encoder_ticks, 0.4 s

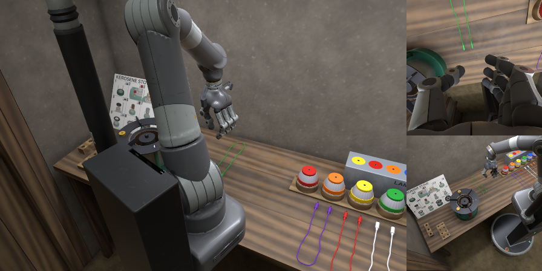R joints -78 19 -46 118 1 59 95, 418 273 1077, 0 -2 -100, 3 -100 2, 41, tips 0 -33 176, 30 31 178, 0 31 178, -30 32 178. Torso joints 835. Base. Camera -282 -444 1764, 53 61 -58, 71 -70 -8
1164,2267,1529,3387,2056,2717,3134,41,0,-33,176,30,31,178,0,31,178,-30,32,178,835,0,0,2048

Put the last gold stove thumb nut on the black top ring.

1289,2212,1541,3462,2030,2658,2865,52,0,-39,176,30,36,178,0,36,178,-30,37,178,835,0,0,2048
